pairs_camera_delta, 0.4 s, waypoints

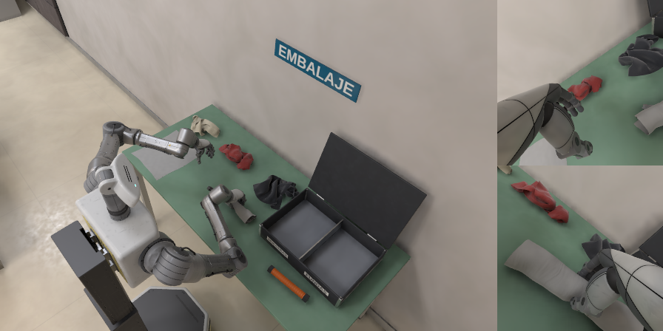R -72 207 1927, -2 67 75, 73 -50 47, 20, tips 15 30 134, 25 66 135, 7 66 135, -12 66 132. L -231 -36 1932, -8 71 70, -66 49 -57, 59, tips 12 -13 134, 25 -88 135, 7 -89 135, -11 -89 131. Base. Camera 1603, 2 -67 -75

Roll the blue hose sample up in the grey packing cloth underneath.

R: position x=-5 y=+6 z=+1 rotation rx=-0.1 ry=+0.0 rz=+0.0 grip=-15 thumb thumb_x=+2 thumb_y=+23 thumb_z=-7 index index_x=-2 index_y=-12 index_z=-4 middle middle_x=+0 middle_y=-5 middle_z=-2 ring ring_x=+0 ring_y=-4 ring_z=-1 | L: position x=+0 y=+0 z=+0 grip=+1 thumb thumb_x=+0 thumb_y=+1 thumb_z=+0 index index_x=+0 index_y=+0 index_z=+0 middle middle_x=+0 middle_y=+0 middle_z=+0 ring ring_x=+0 ring_y=+0 ring_z=+0 | base forward=+0 left=+0 turn_left=+0.0
